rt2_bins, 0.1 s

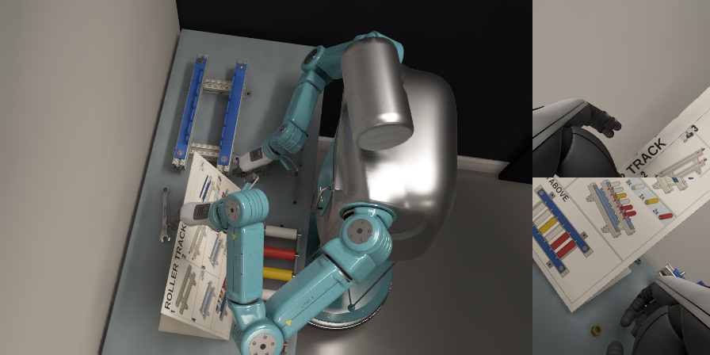R 341 -57 818, -1 0 -100, 97 23 -1, 12, tips 17 28 107, 17 66 108, 7 44 74. L 419 236 1142, 0 0 -100, -100 0 0, 96, tips 15 12 123, 21 -106 124, 4 -106 125. Base. Camera 262 657 2365, 2 -42 -91, -99 -14 4

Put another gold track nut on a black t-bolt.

0 131 133 121 128 128 123 224 128 128 128 128 128 128 128 128 128 128 128 128 128 128 128 0 128 128 128 128 128 128 128 128 128 128 128 128
